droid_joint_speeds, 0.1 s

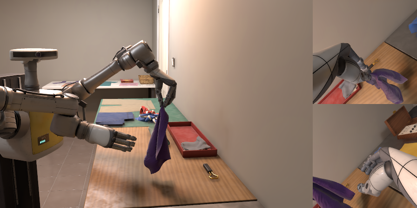R joints 111 83 -98 135 -148 48 -12, 596 -153 229, 50 77 -40, 84 -54 0, 34, tips 14 26 134, 25 76 135, 7 76 135, -12 76 131. L joints 121 47 -88 97 91 -85 87, 673 52 325, -5 -1 -100, -97 -23 5, 0, tips 17 -40 136, 24 -52 135, 9 -53 136, -11 -51 131. Torso joints 557. Base. Camera 997 -1060 571, -30 93 -21, 95 31 1

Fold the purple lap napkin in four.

[-0.11, -0.21, 0.11, 0.04, -0.17, 0.21, 0.23, 0.67, 0.000, 0.000, 0.000, 0.000, 0.000, 0.000, 0.000, 0.000, 0.000, 0.000, 0.000, 0.000, 0.11, -0.04, 0.03, -0.34, 0.22, -0.21, -0.15, 1.00, 0.000, 0.000, 0.000, 0.000, 0.000, 0.000, 0.000, 0.000, 0.000, 0.000, 0.000, 0.000, 0.000, 0.000, 0.000, 0.00]
